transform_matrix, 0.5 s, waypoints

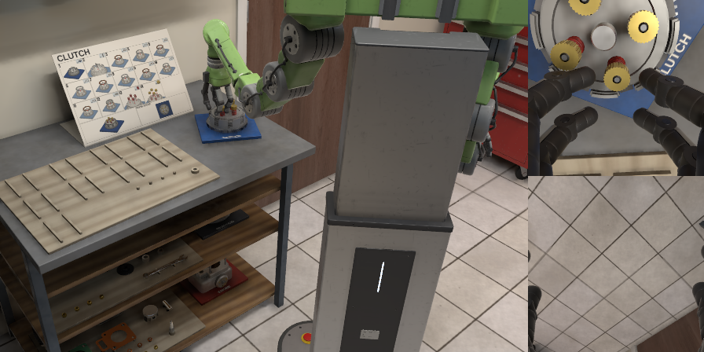R 350 -296 85, 0 0 -100, 0 100 0, 126, tips 18 -74 147, 18 74 147, -18 74 147, -18 -74 147. L 512 474 96, 0 0 -100, -77 -64 0, 33, tips 18 25 146, 18 -24 147, -18 -23 147, -18 23 147. Base. Camera -1206 246 976, 83 3 -55, 6 -100 3
right matrix: -1.000 0.000 -0.001 0.350 0.000 1.000 0.000 -0.296 0.001 0.000 -1.000 0.085; gripper: 0.126; thumb: 0.018 -0.074 0.147; index: 0.018 0.074 0.147; middle: -0.018 0.074 0.147; ring: -0.018 -0.074 0.147
left matrix: 0.643 -0.766 0.001 0.512 -0.766 -0.643 0.000 0.474 0.000 -0.001 -1.000 0.096; gripper: 0.033; thumb: 0.018 0.025 0.146; index: 0.018 -0.024 0.147; middle: -0.018 -0.023 0.147; ring: -0.018 0.023 0.147
base: 0.000 0.000 0.000

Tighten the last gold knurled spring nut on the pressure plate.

right matrix: -1.000 0.000 -0.002 0.349 0.000 1.000 0.001 -0.297 0.002 0.001 -1.000 0.085
left matrix: 0.957 -0.291 0.000 0.506 -0.291 -0.957 -0.001 0.465 0.000 0.001 -1.000 0.096; thumb: 0.018 0.024 0.146
